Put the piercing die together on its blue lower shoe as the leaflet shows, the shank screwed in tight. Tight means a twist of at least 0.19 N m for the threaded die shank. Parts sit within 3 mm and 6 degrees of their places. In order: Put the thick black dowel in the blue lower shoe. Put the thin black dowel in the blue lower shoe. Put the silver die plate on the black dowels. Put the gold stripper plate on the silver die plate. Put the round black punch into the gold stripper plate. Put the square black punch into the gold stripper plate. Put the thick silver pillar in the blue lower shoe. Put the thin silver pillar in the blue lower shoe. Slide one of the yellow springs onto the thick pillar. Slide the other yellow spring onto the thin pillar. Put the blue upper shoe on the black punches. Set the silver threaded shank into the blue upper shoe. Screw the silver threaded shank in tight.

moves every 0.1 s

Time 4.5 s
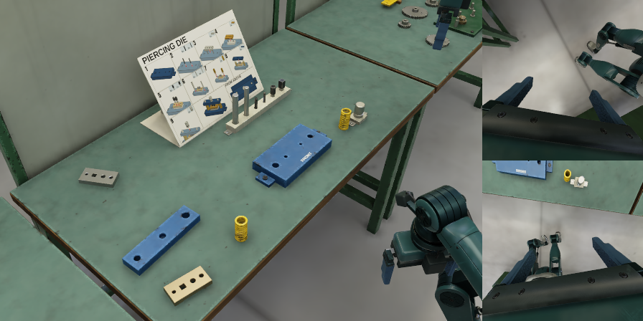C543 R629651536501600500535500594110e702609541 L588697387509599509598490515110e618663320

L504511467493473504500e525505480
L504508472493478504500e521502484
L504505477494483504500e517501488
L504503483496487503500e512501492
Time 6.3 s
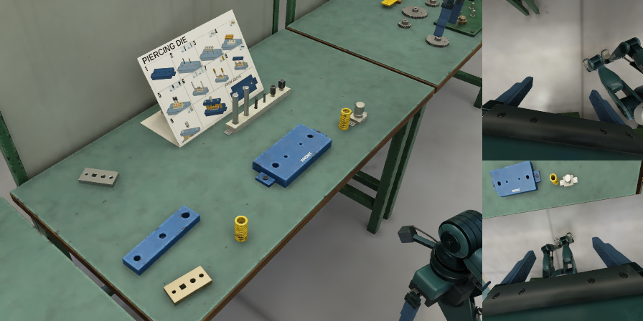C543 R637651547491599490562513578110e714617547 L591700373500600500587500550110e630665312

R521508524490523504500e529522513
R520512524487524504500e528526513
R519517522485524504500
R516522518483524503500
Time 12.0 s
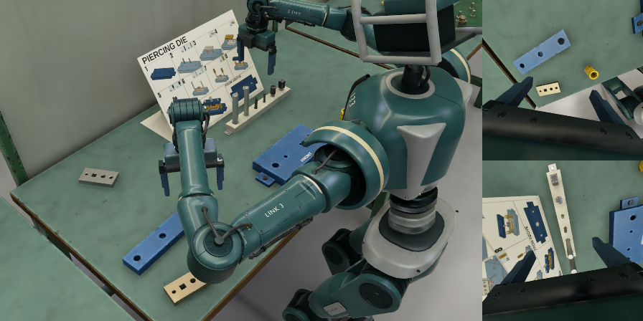C543 R514707590500600499576499436110e588666585 L476700449500600499599500517110e492665378

hold
hold
hold
hold
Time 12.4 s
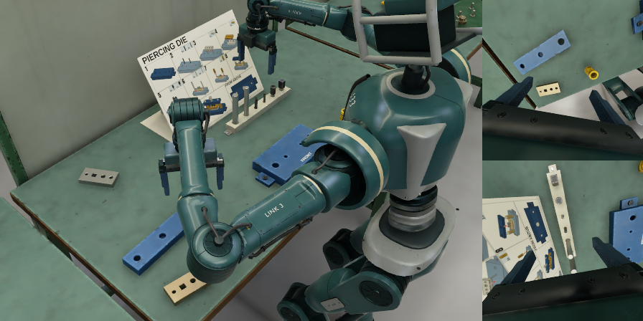C543 R515707590500600500576500436110e588666585 L476700449500600500599500517110e492665378

hold
hold
R500514498500500500460
R501529496500501500460
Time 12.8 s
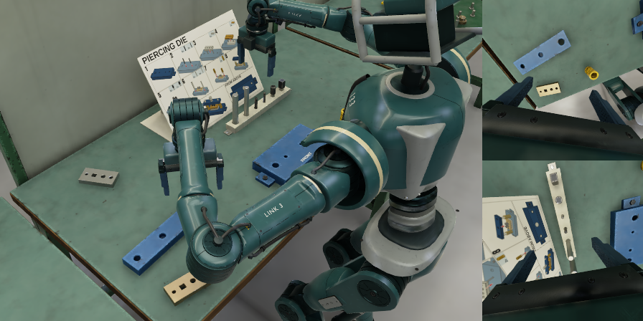C543 R515711589500600499576500435103e588667585 L476700449500600500599500517110e492665378

R502541495500501500460
R502544495501501500460
R501542496501500500460
R500536498500500500460
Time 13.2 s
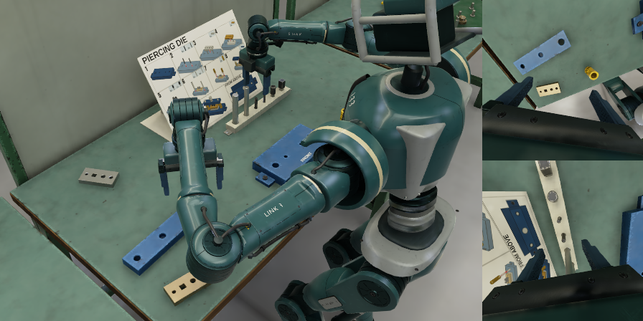C543 R515729588500600500576500435067e590676585 L476700449500600500599500517110e492665378

R500531499500500500462
R500527500
R500523500
R500520500
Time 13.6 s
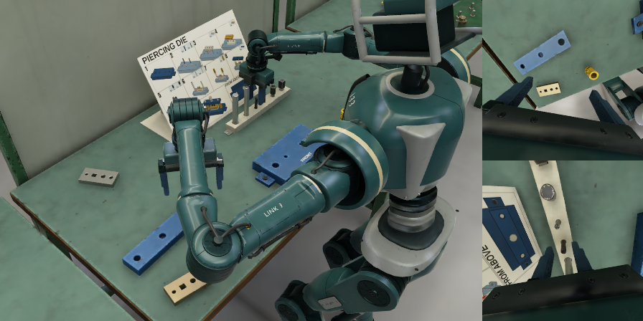C543 R515740587500600500576500435034e590681584 L476700449500600500599500517110e492665378

R500512500
hold
hold
R500500500500500500466
hold
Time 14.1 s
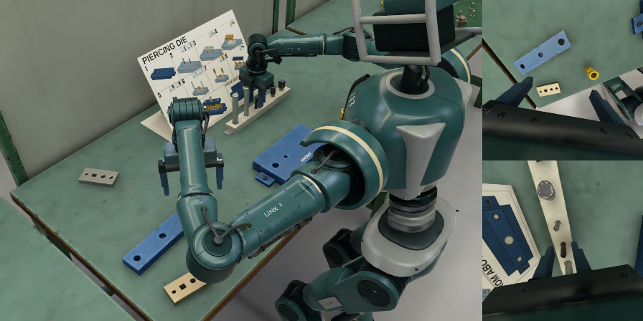C543 R515742587500600500576500435033e590683584 L476700449500600500599500517110e492665378

hold
hold
hold
R499499501
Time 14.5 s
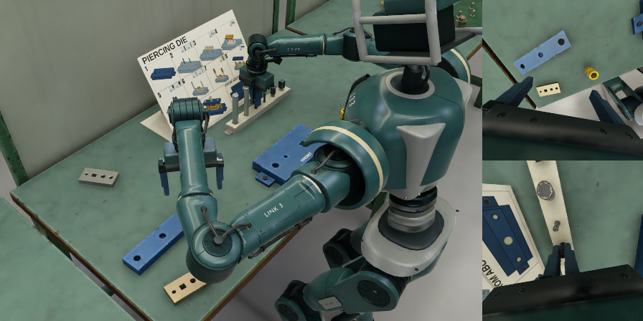C543 R516742587501600500576500435009e590683584 L476700449500600500599500517110e492665378

R499497501
R499487501500500501500
R500475499
R502464493
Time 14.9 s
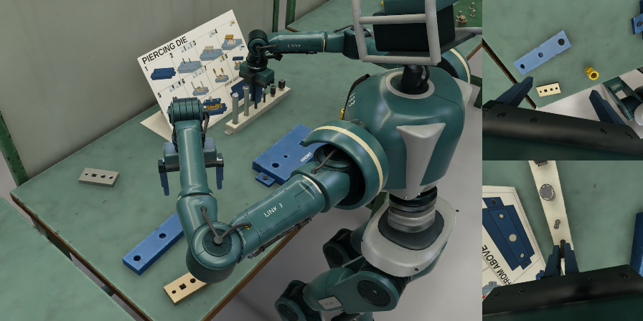C543 R515737587500600500576500435009e591680585 L476700449500600500599500517110e492665378

R505460484
R509468471
R514481458
R516492451
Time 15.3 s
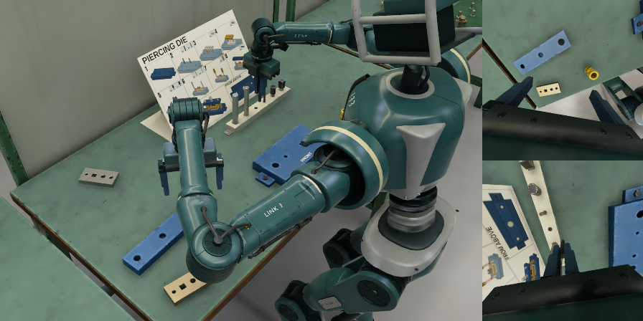C543 R518725578499600500576501435009e594676587 L476700449500600500599500517110e492665378

R517498448
R517501448
R517501448
R517501447
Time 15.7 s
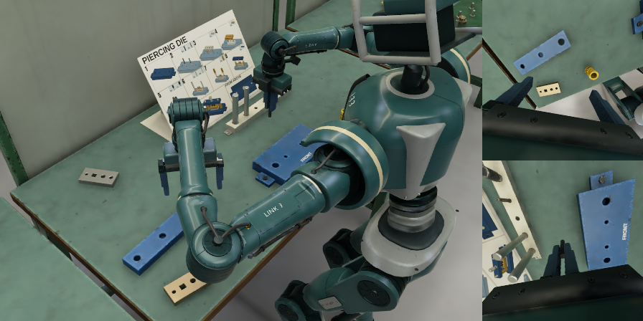C543 R527723553499600500576501435009e594678587 L476700449500600500599500517110e492665378

R517501447
R517503448
R516506451
R513512462
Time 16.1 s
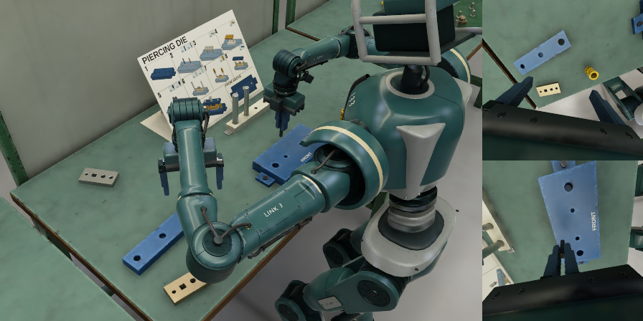C543 R534724531499600500576501435009e587681583 L476700449500600500599500517110e492665378

R508515475
R504511487
R501505495
hold
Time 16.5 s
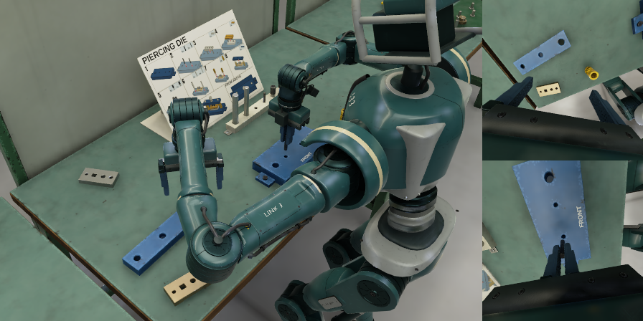C543 R536729524500600500576500435009e585684581 L476700449500600500599500517110e492665378

hold
hold
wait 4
R501506499
R502511498
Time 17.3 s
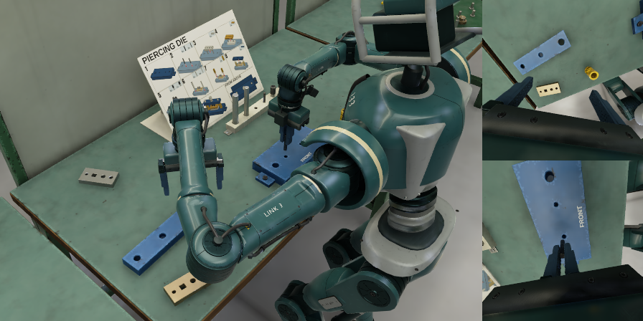C543 R536729524500600500576500435009e585684581 L476700449500600500599500517110e492665378

R502512498
R501511499
R500513500
R500514500
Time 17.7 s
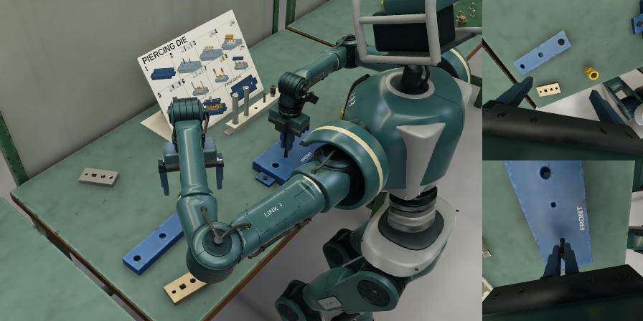C543 R537735523500600500576500435009e586687580 L476700449500600500599500517110e492665378

R500515500
R499515500500500500500
R499509500
R499503500
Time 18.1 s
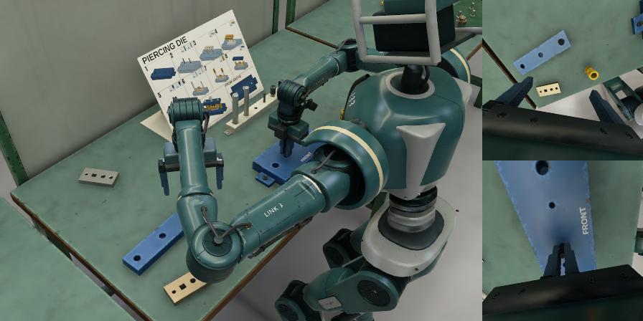C543 R537741523500600500576500435009e587689580 L476700449500600500599500517110e492665378

hold
hold
R499501500500500500523
hold
hold
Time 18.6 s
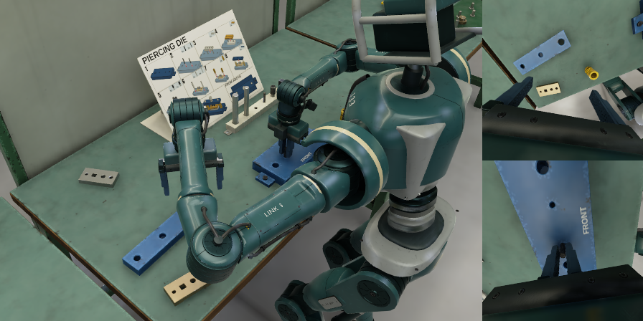C543 R537741523500600500576500435018e586690580 L476700449500600500599500517110e492665378

hold
hold
hold
R501494500
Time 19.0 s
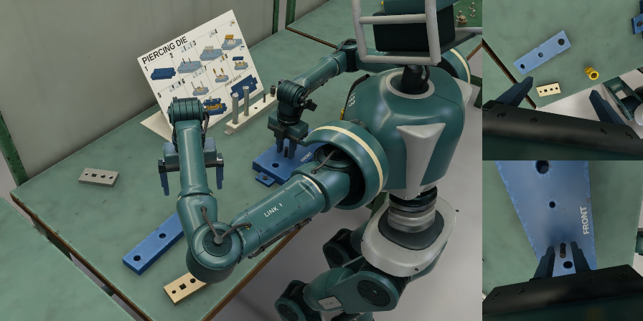C543 R537741523500600500576500435032e586690580 L476700449500600500599500517110e492665378

R501483500
R499474504
R497470511
R496474523
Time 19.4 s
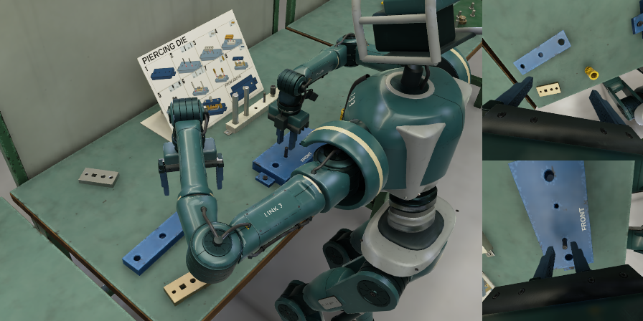C543 R536731525500600500576500435032e586685581 L476700449500600500599500517110e492665378

R493484537
R491492547
R491497550
R491498550
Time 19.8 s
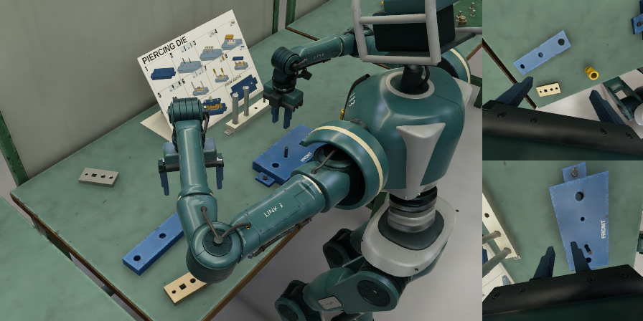C543 R533727544500600500576500435032e594680586 L476700449500600500599500517110e492665378

R491499550
R490499550
R490499550
R491498549
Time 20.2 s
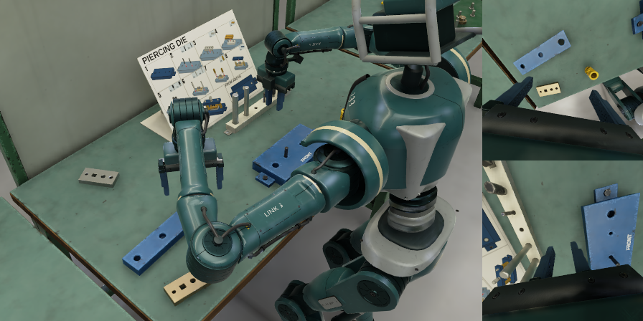C543 R529726565501600500576499435032e600678589 L476700449500600500599500517110e492665378

R491498550
R491500549
R491503548
R492507542
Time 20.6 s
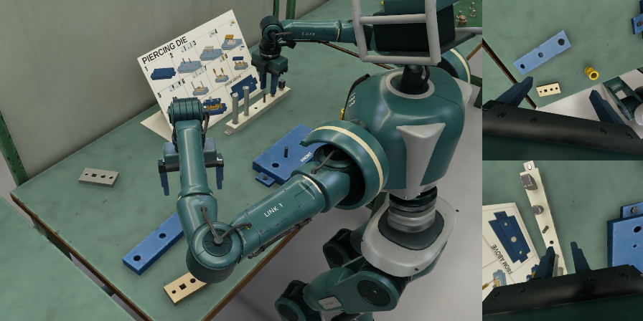C543 R525726587501600500576499435032e600676589 L476700449500600500599500517110e492665378

R494512530
R496512517
R498507508
hold
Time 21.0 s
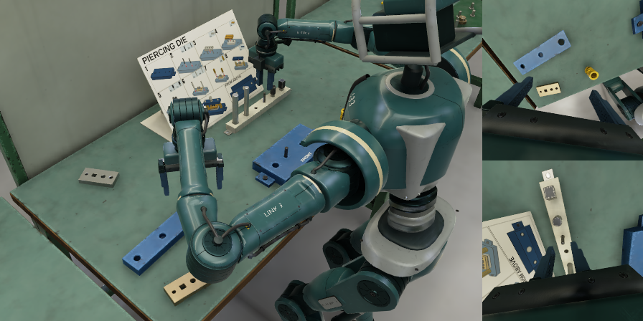C543 R523730596501600500576500435032e597677588 L476700449500600500599500517110e492665378

hold
hold
hold
R500509499500501501500
R501516499
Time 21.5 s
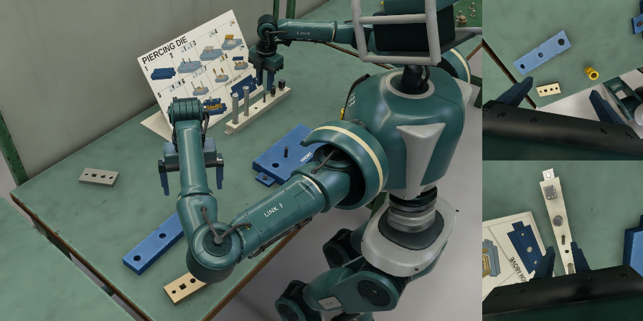C543 R523732596500600500576500435032e598678588 L476700449500600500599500517110e492665378

R501519500
R500518500
R500517500
R500514500
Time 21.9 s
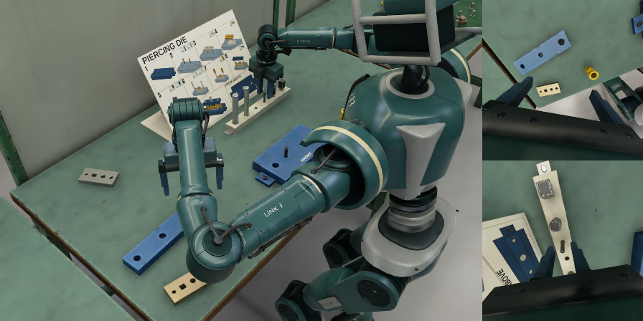C543 R523740596500600500575500434032e598681588 L476700449500600500599500517110e492665378

R500509500
hold
hold
R500499499500500500468
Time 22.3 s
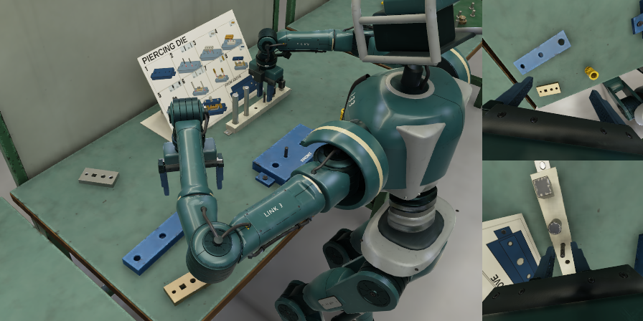C543 R523742596500600500575500434032e598682587 L476700449500600500599500517110e492665378

hold
R500500500
hold
hold
